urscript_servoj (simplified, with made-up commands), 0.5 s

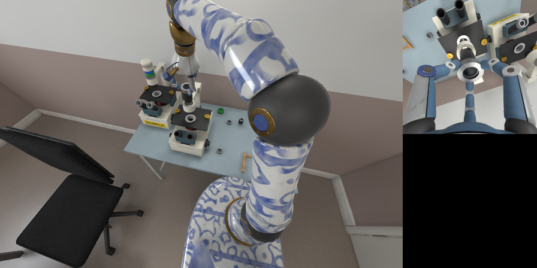R joints -33 16 8 72 -4 82 4, 448 307 380, 15 9 -98, 79 59 18, 44, tips 0 -29 146, 25 15 145, -27 15 146. Torso joints 464. Base. Camera 10 164 717, 55 11 -83, 19 -98 0
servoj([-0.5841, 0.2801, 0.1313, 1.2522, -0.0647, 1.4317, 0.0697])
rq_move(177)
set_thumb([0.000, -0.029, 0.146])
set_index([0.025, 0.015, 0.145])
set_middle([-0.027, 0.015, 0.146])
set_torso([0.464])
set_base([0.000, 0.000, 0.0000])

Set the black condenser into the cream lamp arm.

servoj([-0.5874, 0.2576, 0.1302, 1.3549, -0.0808, 1.3349, 0.0795])
rq_move(204)
set_thumb([0.000, -0.004, 0.135])
set_index([-0.003, -0.001, 0.129])
set_middle([0.005, -0.003, 0.128])
set_base([0.000, 0.000, 0.0001])
